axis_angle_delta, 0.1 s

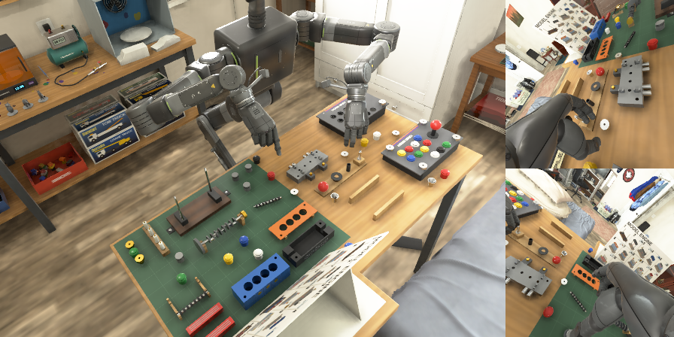R 427 -301 993, 0 0 -100, 100 0 0, 72, tips 15 -12 123, 15 105 124, 6 44 74, -10 40 66, -21 39 59. L 504 3 870, -1 0 -100, -67 74 1, 32, tips 15 -23 124, 24 -70 125, 6 -70 125, -10 -40 66, -22 -39 59. Base. Camera 1110 -813 1735, -59 39 -70, 63 77 -10

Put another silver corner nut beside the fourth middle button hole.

right position: 0.0 0.0 0.0; gripper: 7.2; thumb: 0.0 0.0 0.0; index: 0.0 0.0 0.0; middle: 0.0 -0.1 0.0; ring: 0.0 0.0 0.0; little: 0.0 0.0 0.0
left position: 0.5 -1.8 -1.1; rotation: 0.01 -0.14 0.99 3.0; thumb: 0.0 0.0 0.0; index: 0.0 0.0 0.0; ring: 0.0 0.0 0.0; little: 0.0 0.0 0.0
base: 0.0 0.0 0.0
